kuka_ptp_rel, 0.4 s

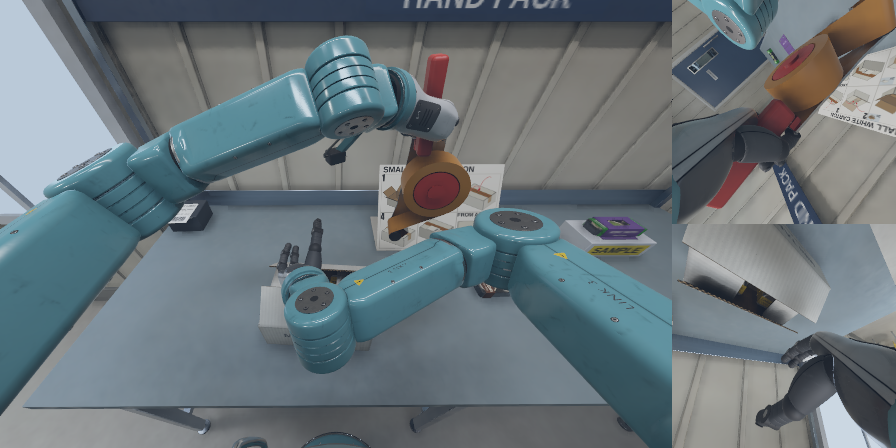R joints 80 6 -97 123 9 -96 -48, 431 63 301, 100 -1 8, 7 59 -80, 80, tips 15 -1 124, 21 94 126, 4 94 125. L joints 94 7 -69 96 41 -51 -48, 535 -149 504, 96 -24 -12, 26 94 23, 0, tips 45 -69 100, 19 -31 88, 6 -30 78. Torso joints 406. Base. Head 0 42. Camera 122 0 619, 74 0 -67, 0 -100 0

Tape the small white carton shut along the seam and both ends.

R: PTP_REL {A1 -7.60, A2 -0.01, A3 4.94, A4 -0.72, A5 -5.67, A6 -0.44, A7 34.57}
R: GRIP(80.3)
L: PTP_REL {A1 -0.08, A2 0.00, A3 -0.04, A4 -0.04, A5 -0.04, A6 0.07, A7 -0.01}
